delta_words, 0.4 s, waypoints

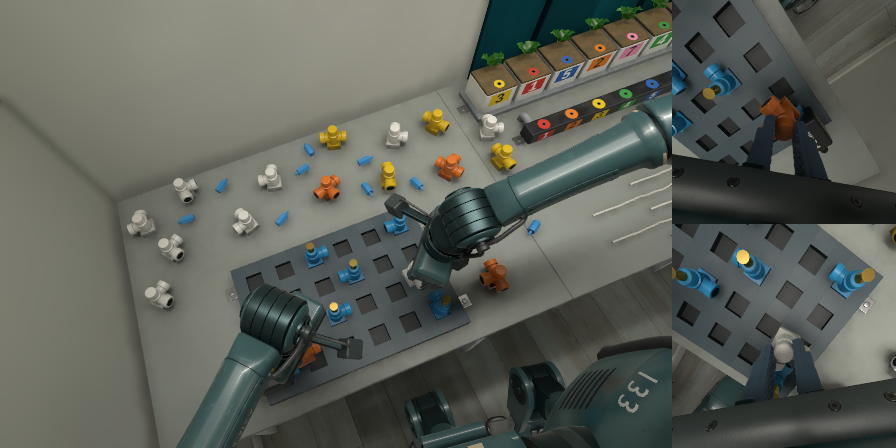R 93 684 251, -19 98 7, 36 0 93, 20. L -97 674 114, 0 100 0, -47 0 -88, 20. Base. Camera 798, -6 90 44, 100 6 0

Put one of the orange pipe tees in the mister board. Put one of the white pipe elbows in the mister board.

R left 29 down 18 near 21 cw 8 close 2 L right 10 down 34 cw 6 close 3 B500500500
